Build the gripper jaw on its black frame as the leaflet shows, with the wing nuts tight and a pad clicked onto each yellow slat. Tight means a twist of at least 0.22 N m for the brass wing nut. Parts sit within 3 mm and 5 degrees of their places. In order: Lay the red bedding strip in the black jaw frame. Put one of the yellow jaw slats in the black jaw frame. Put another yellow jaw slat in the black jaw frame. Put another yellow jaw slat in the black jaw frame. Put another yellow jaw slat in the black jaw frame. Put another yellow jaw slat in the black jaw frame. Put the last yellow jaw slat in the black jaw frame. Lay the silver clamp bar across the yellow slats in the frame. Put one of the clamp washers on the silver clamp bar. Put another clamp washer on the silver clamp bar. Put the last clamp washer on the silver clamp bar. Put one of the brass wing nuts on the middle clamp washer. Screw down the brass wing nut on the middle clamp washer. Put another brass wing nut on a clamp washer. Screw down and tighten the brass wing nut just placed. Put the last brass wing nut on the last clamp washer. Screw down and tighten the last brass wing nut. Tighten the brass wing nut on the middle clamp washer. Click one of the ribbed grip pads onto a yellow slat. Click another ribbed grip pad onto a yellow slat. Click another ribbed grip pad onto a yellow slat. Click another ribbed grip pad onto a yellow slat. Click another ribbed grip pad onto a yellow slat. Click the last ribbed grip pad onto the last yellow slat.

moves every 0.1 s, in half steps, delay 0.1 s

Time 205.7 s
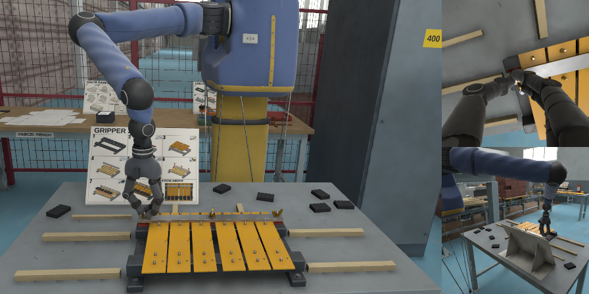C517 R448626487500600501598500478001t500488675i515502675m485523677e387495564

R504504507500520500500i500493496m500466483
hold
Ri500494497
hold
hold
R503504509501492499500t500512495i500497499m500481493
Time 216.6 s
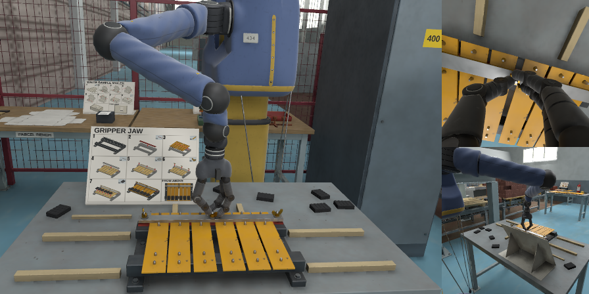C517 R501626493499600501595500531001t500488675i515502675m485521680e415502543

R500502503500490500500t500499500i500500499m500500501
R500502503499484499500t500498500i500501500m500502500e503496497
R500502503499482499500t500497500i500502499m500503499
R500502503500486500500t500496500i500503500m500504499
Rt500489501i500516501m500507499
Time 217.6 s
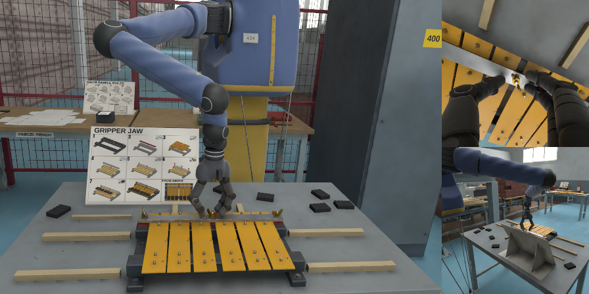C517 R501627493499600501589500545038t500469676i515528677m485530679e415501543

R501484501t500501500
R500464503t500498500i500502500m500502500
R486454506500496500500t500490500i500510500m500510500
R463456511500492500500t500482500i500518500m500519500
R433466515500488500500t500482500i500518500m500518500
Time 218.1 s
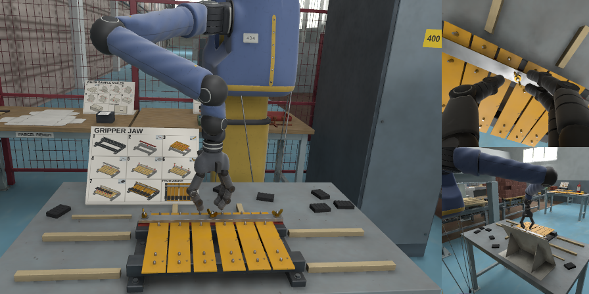C517 R498620493500600501588500547048t500464677i515534678m485534678e413498544

R409476519500484500500
R397488521500484500500t500495500e428480552
R395494522500484500500e430482555
R395498522500482500500e433488558
R397502523500482500500e435490562
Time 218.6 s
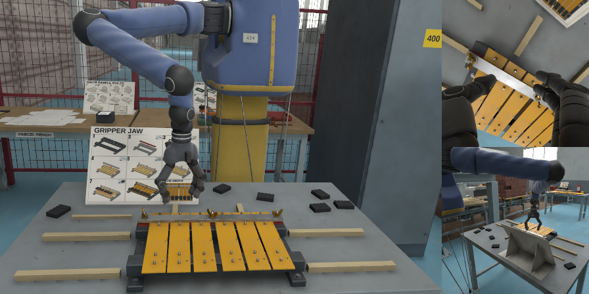C517 R473616498500600500581500559077t500449677i515549678m485549678e395492557

R395504522500484500500e437490562
R395504522500484500500e442488560
R395506522499484501500
R394504521499484501500
R397506521500482500500
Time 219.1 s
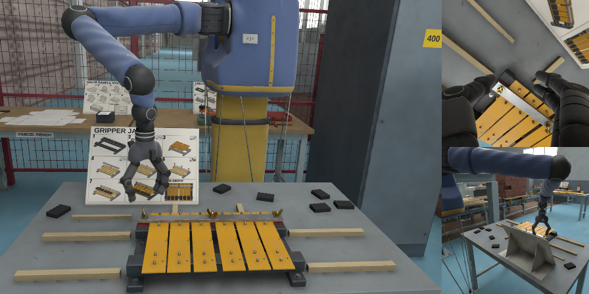C517 R444618504500600500570500571077t500449677i515549678m485549678e378489574

R397510521500482500500
R395512522499484501500e461492558
R397512523499484501500e466488554
R398512522500484500500
R397516523500484500500
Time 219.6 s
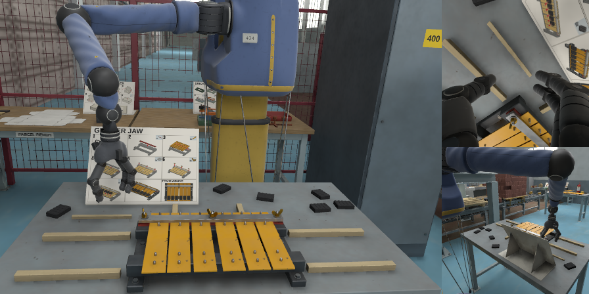C517 R416622509500600500558500582077t500449677i515549678m485549678e366486590

R395516522499484501500
R397516521499482501500
R399518521497482500500
R399524521497484500500
R398528522499484501500
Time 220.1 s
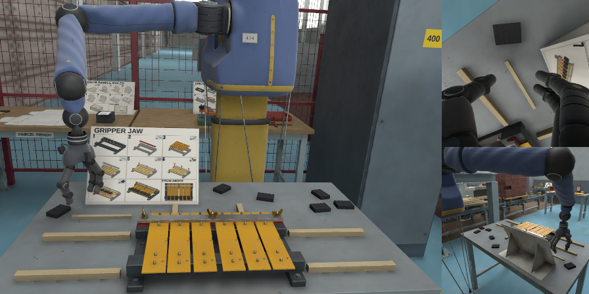C517 R387628515500600500544500590077t500449677i515549678m485549678e360485603

R405530521499484501500
R426534516499486501500e500504500
R448534512499490501500
R475522505499494501500
R491506506
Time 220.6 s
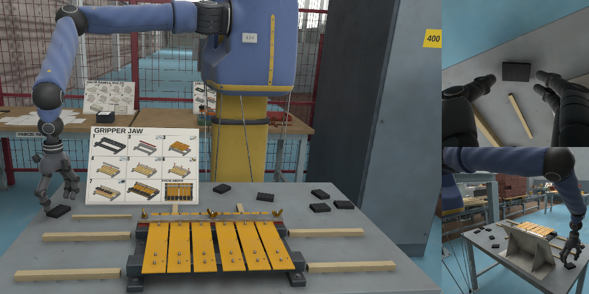C517 R367637519500600500532500595077t500449677i515549678m485549678e358486607

hold
hold
R503508503
R503518503
R503524503
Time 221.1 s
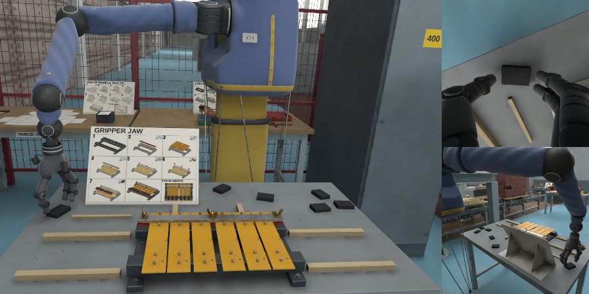C517 R366639519499600499532501595077t500449677i515549678m485549678e358486607

R503524503t500504500i500496500m500496500
R503516503t500505500i500495500m500495500
R501504501t500505500i500495500m500495500
Rt500505500i500495500m500495500
Rt500505500i500495500m500495500
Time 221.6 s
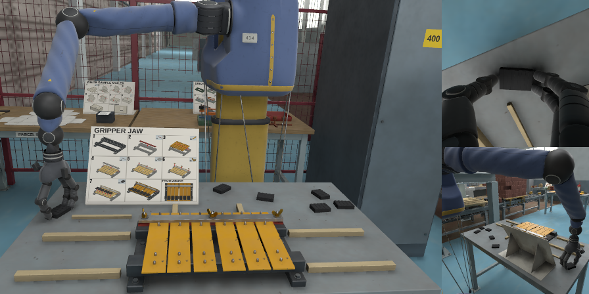C517 R366644519499600499532501595068t500454677i515545678m485545678e359489605

Rt500505500i500495500m500495500
Rt500506499i500496499
Rt500519496i500487498m500487498
Rt500530491i500477495m500477495
Rt500533490i500475494m500475494
Rt500533489i500472493m500472493
R503494503t500532490
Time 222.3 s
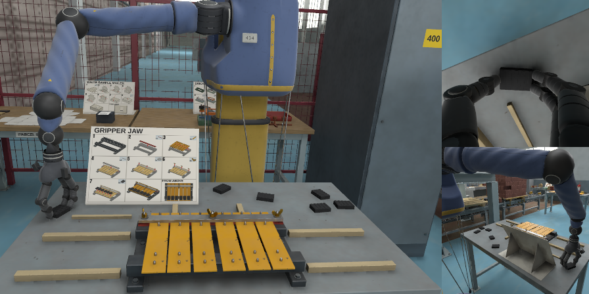C517 R366644519499600499532501595059t500460676i515542678m485542678e359489605

R504482501
R509468497501498501500
R524458485501496501500
R544452468500494500500
R564454451500492500500
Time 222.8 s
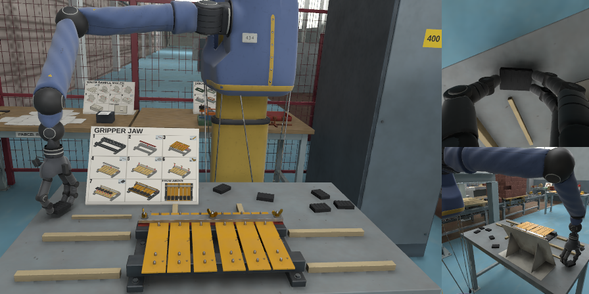C517 R368639517499600500530501595059t500460676i515541678m485541678e359487605

R577458441500490500500
R585464436500490500500e533502437
R585468436500490500500e539502425
R585470436500490500500
R585472436500490500500
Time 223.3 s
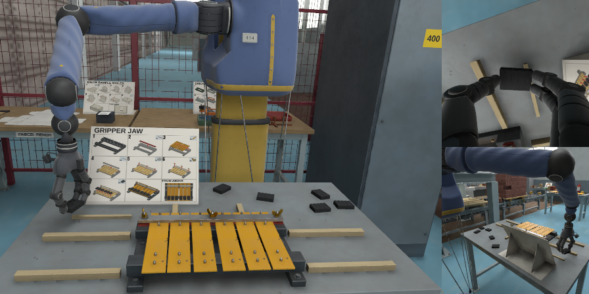C517 R388629501499600499522501598059t500460676i515541678m485541678e365486593

R585474436500490500500
R587476434500488500500
R587478434500490500500
R588480436500490500500
R587482434500490500500
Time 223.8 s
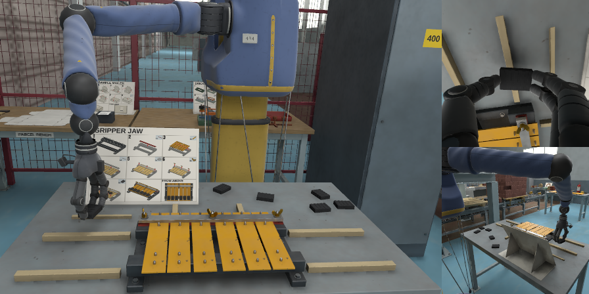C517 R411624483500600499512501599059t500460676i515541678m485541678e377488575

R585482436500490500500e570504425
R587484437499490501500e573500428
R587484434499490501500
R590488434499490501500
R587490434500490500500
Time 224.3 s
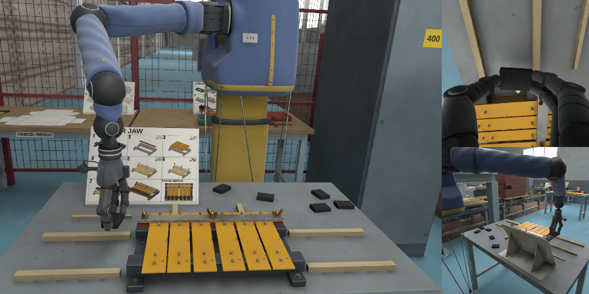C517 R434620464499600499503501600059t500460676i515541678m485541678e395488556

R588492436500488500500
R585494436497490500500
R587502437497490500500
R580508441499490501500
R564516454499492501500
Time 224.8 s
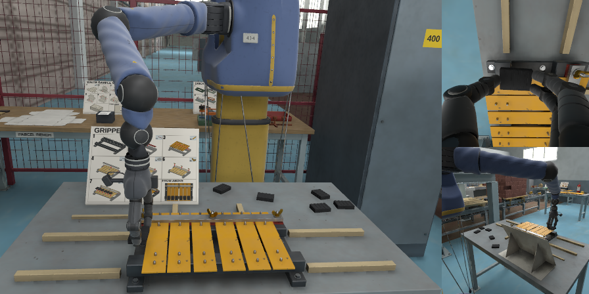C517 R456620446500600500493500600059t500460676i515541678m485541678e418491539

R543520469497494500500
R518514487
R506502500
hold
hold
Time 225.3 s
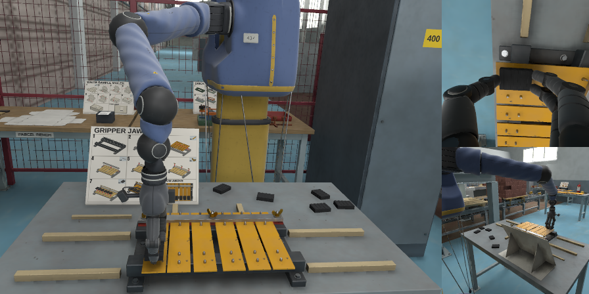C517 R466624438500600499488501599059t500459676i515541678m485541678e431495533

R503504503500500500500
R504512501503500500500
R503514503
R503510503
R501508504
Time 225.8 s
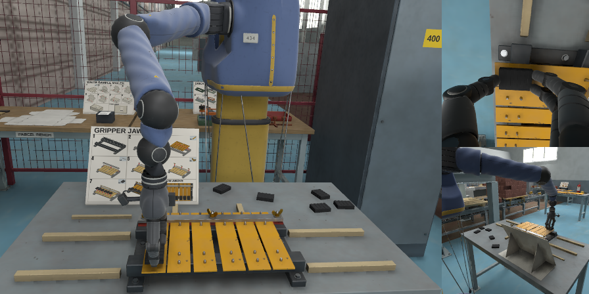C517 R466627438500600500489500599061t500458676i515541678m485541678e433496533

R501508504
R503510503
R503512503
R503518503
R503524503
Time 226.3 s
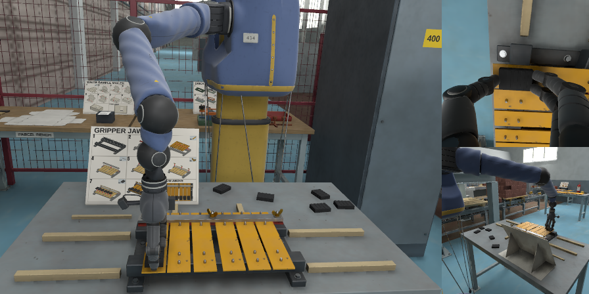C517 R466629438500600500489500599061t500458676i515542678m485542678e434498533

hold
hold
R500512503
R501502504
R501494504
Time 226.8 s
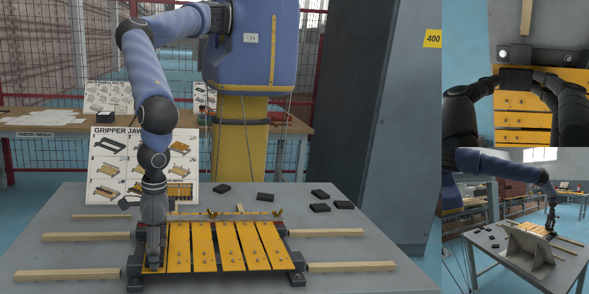C517 R466629438500600500488500599061t500459676i515542678m485542678e436499532

R501488504
R503486503
hold
hold
R503492503t500517496i500486498m500486498
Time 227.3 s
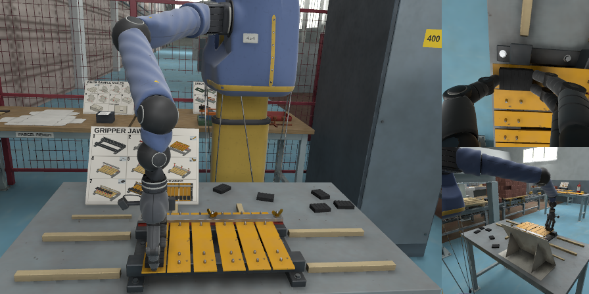C517 R466629438500600500489500599061t500459676i515542678m485542678e434498533

R503494503t500501500i500500501m500500501
Rt500499500i500501500m500501500
R501496501t500498500i500502500m500502500
Rt500497499i500503499m500503499
Rt500493500i500506500m500506500
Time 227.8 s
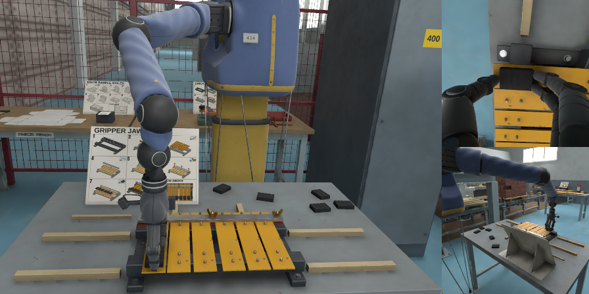C517 R466629438500600500488500599067t500456676i515545678m485545678e434498533

hold
Ri500503500m500503500
R501494504
R501480504i500499500m500499500
R504466507
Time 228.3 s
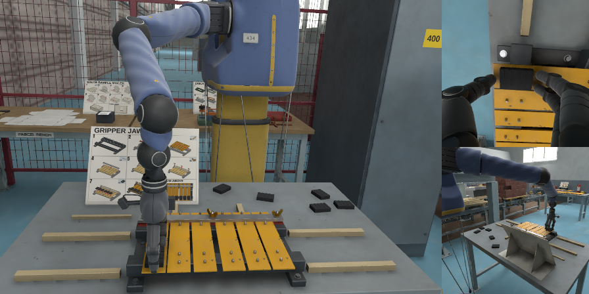C517 R466628438500600500489500599078t500450676i515550678m485550678e434498533

R514460523500504500500e489480500
R528460545500508500500
R543466570500512500500
R555472587500516500500
R557484598503516500500
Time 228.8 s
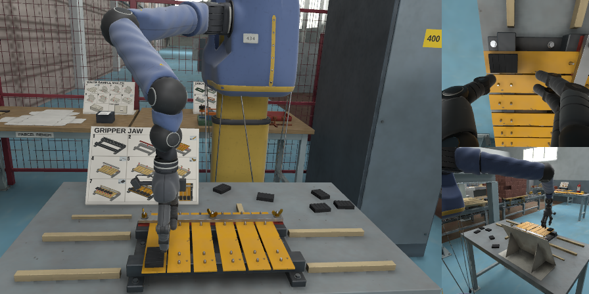C517 R473619449500600499496501600077t500449676i515549678m485549678e424492536

R557488601503516500500
R556492602503516500500
R553494602501516499500e477508514
R549498606503516500500e480510514
R549498606503516500500e479510515
